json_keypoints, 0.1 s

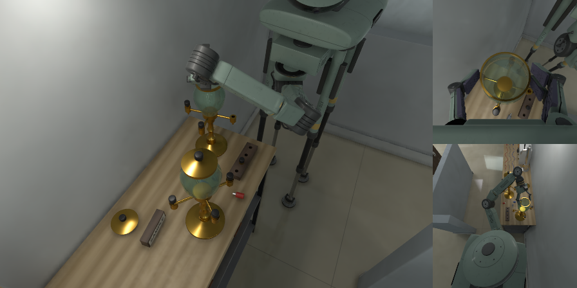R 567 -156 341, -55 -38 -74, -57 82 0, 96. Base. Camera 1170 336 922, -52 -40 -76, -60 80 -1
{"arm": {"points": [633.3, -109.8, 429.7, 600.1, -203.3, 340.7, 533.8, -107.9, 341.0]}, "base": [0.0, 0.0, 0.000]}

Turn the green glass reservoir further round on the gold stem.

{"arm": {"points": [618.3, -94.4, 430.7, 612.9, -196.1, 341.7, 518.3, -114.8, 342.0]}, "base": [-0.2, 0.1, 0.000]}
